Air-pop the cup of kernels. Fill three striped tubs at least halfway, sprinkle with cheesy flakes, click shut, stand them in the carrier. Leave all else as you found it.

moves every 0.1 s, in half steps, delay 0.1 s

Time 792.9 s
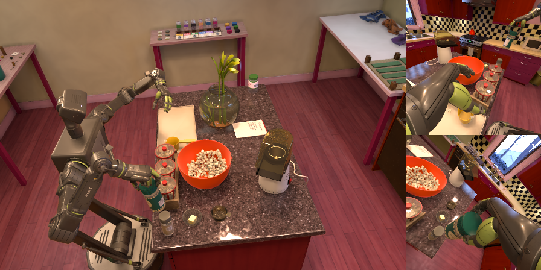C542 R432739450514599500596487526057t515511624i524582626m506582626r490543556l478541551e359746409 L425765608468568434422520559085t515504625i524404626m507404625r490460566l478461560e362781667

hold
hold
B500498501
B498493504
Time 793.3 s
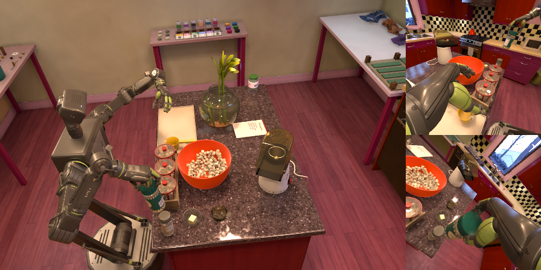C542 R431739450514599500596487526057t515511624i524582626m506582626r490543556l478541551e359746409 L425765608468568434422520559085t515504625i524404626m507404625r490460566l478461560e362781667

B497486508
L496496493 B495478512
B494471515
B492464519
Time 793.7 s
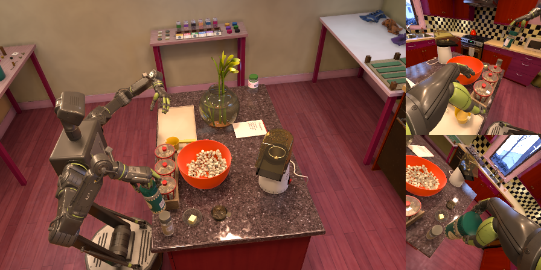C542 R432739447514599500595487529057t515511624i524582626m506582626r490543556l478541551e361746404 L421766604469568433420520557085t515504625i524404626m507404625r490460566l478461560e357781662

B491457522
B490452526
B489448528
B489444531
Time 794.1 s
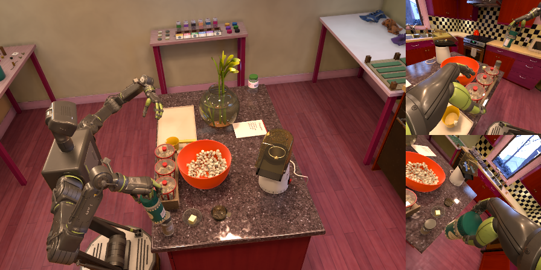C542 R435739434514599501593486535057t515511624i524582626m506582626r490543556l478541551e366746388 L412765591474568432417520551085t515504625i524404626m507404625r490460566l478461560e346781646

B488440532
B488437534
B487436534
B487435534
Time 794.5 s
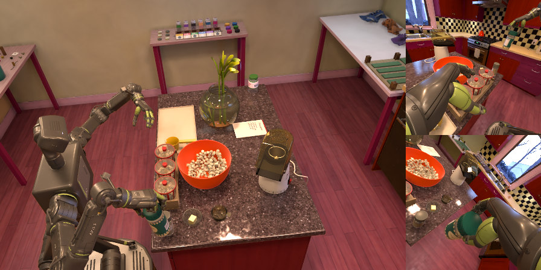C542 R440739419514599503589487544057t515511624i524582626m506582626r490543556l478541551e375746367 L402765572481568429412520543085t515504625i524404626m507404625r490460566l478461560e330781621

Rt501532494m501483496 B487435534
B488437535
B488439534
B488441531
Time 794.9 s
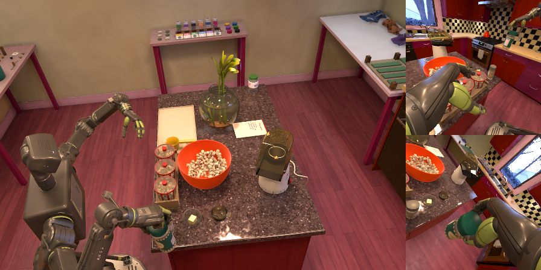C542 R447739402513599504584486553057t515510624i524582626m507582626r490543556l478541551e388746344 L393765551489568428408520533085t515504625i524404626m507404625r490460566l478461560e316781593

B489445529
B490450527
B491455525
B492461521
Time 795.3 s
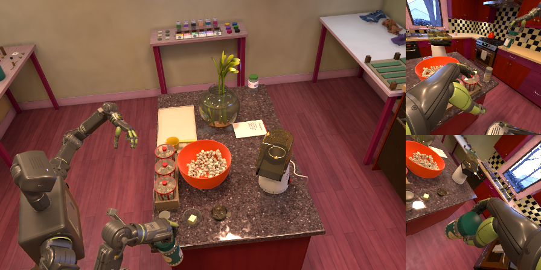C542 R454739389513599505579486560057t514510624i524582626m507582626r490543556l478541551e401746326 L387765533495568427405520525085t515504625i524404626m507404625r490460566l478461560e307781567

B493467518
B494473514
B496481510
B498489506
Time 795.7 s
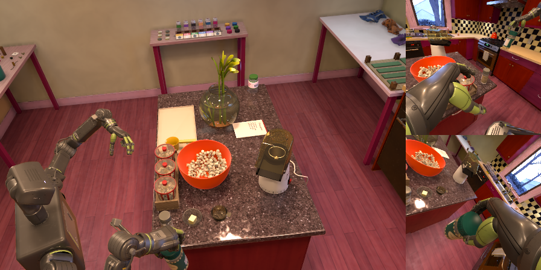C542 R458739382513599506575486564057t514510624i524582626m507582626r490543556l478541551e410746316 L385765522499568427404520520085t515504625i524404626m507404625r490460566l478461560e302781551

B499495503
B500495503
B502490506
Rt503532494 B503482510
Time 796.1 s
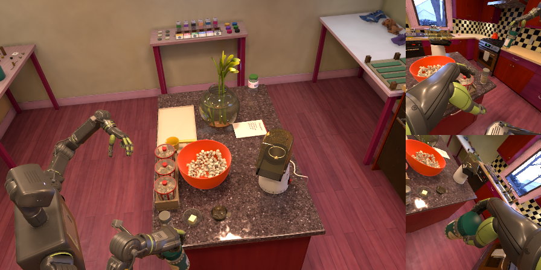C542 R459739383513599506575487565057t514510624i524582626m507582626r490543556l478541551e412746313 L384766522500568427404520519085t515504625i524404626m507404625r490460566l478461560e302781547

B505475515
B506468519
B507461522
B508455526
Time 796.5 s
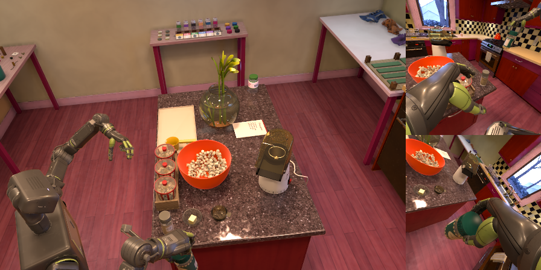C542 R468739378512599507571486569057t515510624i524582626m507582626r490543556l478541551e423747309 L386765514503568427403520514085t515504625i524404626m507404625r490460566l478461560e303781537

B510451529
B511447531
B512443533
B512441536
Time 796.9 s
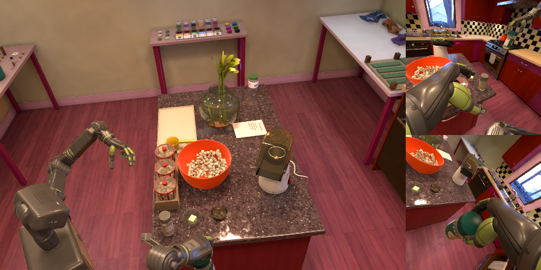C542 R485739374512599508565487575057t515510624i524582626m507582626r490543556l478541551e445746300 L391765501510568427402520506085t515504625i524404626m507404625r490460566l478461560e305781518

B513438537
B513437537
B514436538
B513437538
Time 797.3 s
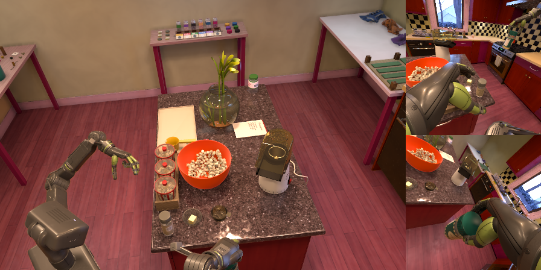C542 R506739370511599509556486582057t515510624i524582626m507582626r490543556l478541551e474746292 L399765486518568429402520495085t515504625i524404626m507404625r490460566l478461560e311781493

Rt504532494m499483496 B513438537
B512440535
B512443534
B511446532
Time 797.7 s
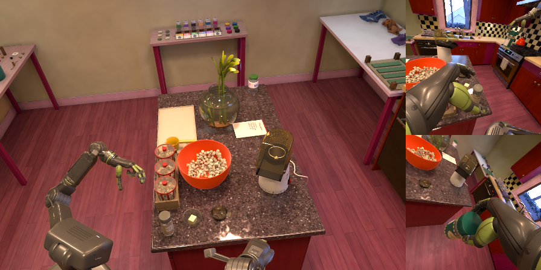C542 R528739368510599510547487587057t517510624i524582626m506581626r490543556l478541551e504746288 L408765472526568432403520484085t515504625i524404626m507404625r490460566l478461560e320781469

B510450529
Rt501533493 B509456526
B507461523
B506467519
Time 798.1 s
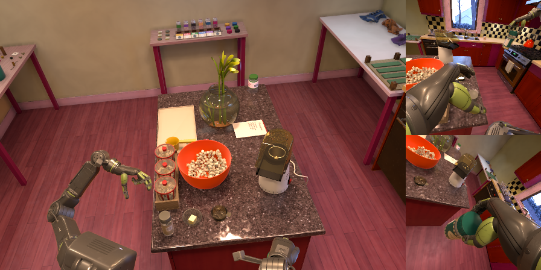C542 R545739369508599511539487591057t517510624i524582626m506581626r490543556l478541551e529746287 L417765461531568434405520476085t515504625i524404626m507404625r490460566l478461560e329781450

B505474516
B504481512
B502488507
B501495503
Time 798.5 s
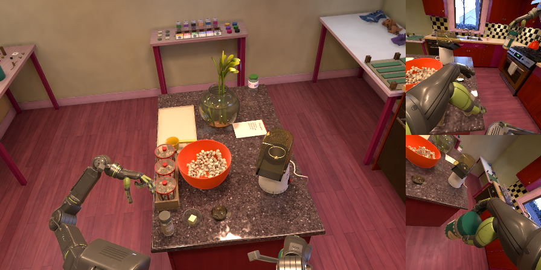C542 R553739370508599511535487593057t516510624i524582626m506581626r490543556l478541551e543746287 L421765457534568435406520471085t515504625i524404626m507404625r490460566l478461560e335781440

B500498501
B501498501
Rt500533493 B502497502
B502496503
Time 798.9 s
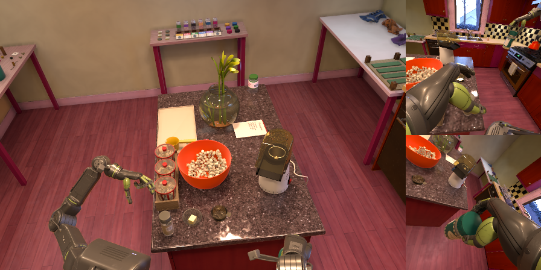C542 R553739370508599511534486593057t516510624i524582626m506581626r490543556l478541551e545746287 L420765456535568436406520471085t515504625i524404626m507404625r490460566l478461560e336781439

B503494504
B504492505
B504492506
B504492506
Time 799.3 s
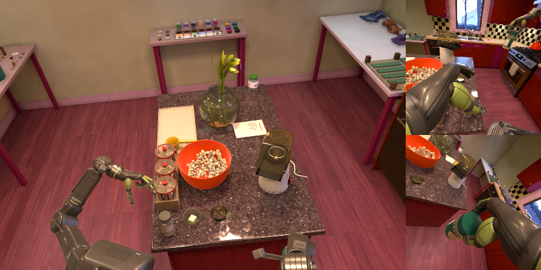C542 R556739371508599511533487593057t515510624i524582626m506582626r490543556l478541551e548746288 L422765456535568436407520470085t515504625i524404626m507404625r490460566l478461560e337781438

B504491506
Rt502532494 B505491506
B505491506
B505491506
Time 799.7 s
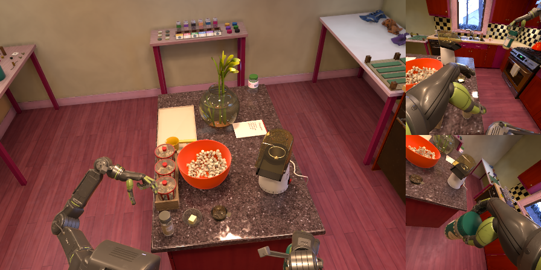C542 R559739373508599512531486594057t515510624i524582626m506581626r490543556l478541551e553746290 L424765455537568437407520468085t515504625i524404626m507404625r490460566l478461560e340781436

B504492506
B504493505
B503493504
B503494504
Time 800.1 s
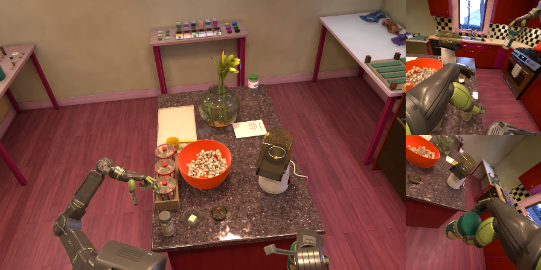C542 R563739375508599512530487594057t515510624i524582626m506581626r490543556l478541551e558746292 L426765455538568437408520466085t515504625i524404626m507404625r490460566l478461560e342781434

B502495503
B502497502
hold
hold
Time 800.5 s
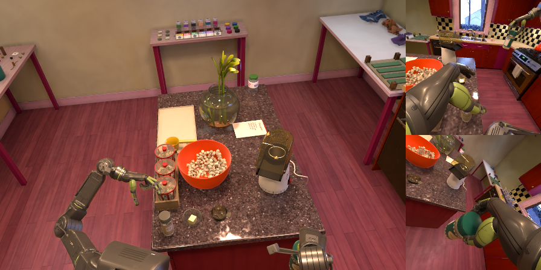C542 R565739376507599512529486595057t515510624i524582626m506581626r490543556l478541551e561746293 L428765454538568438408520466085t515504625i524404626m507404625r490460566l478461560e343781432

B500499501
B501497502
B502496503
B503495504
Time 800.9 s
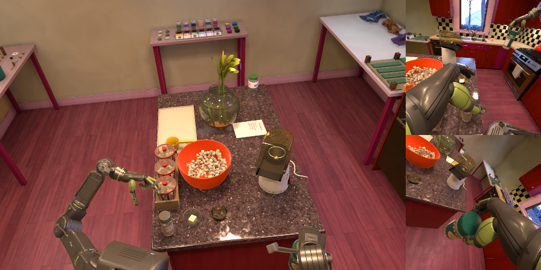C542 R565739376508599512529486595057t515510624i524582626m506581626r490543556l478541551e561746293 L427765454539568438408520465085t515504625i524404626m507404625r490460566l478461560e344781432

B503493505
B504492505
B504492505
B505492506
